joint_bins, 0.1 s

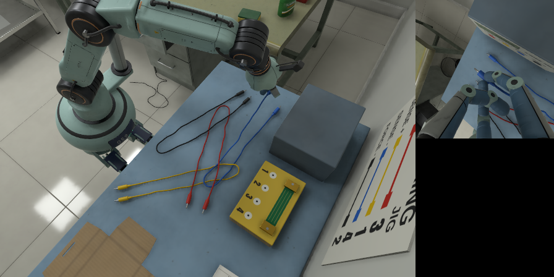R joints -22 18 70 17 64 106, 552 288 140, 13 41 -90, 2 -91 -41, 16, tips 0 28 101, 10 2 146, -9 2 146. Torso joints 55. Base. Camera 723 -209 744, -33 37 -87, 81 58 -6

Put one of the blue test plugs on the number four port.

127 129 114 105 142 126 1 128 128 128 128 128 128 128 128 128 128 128 128 128
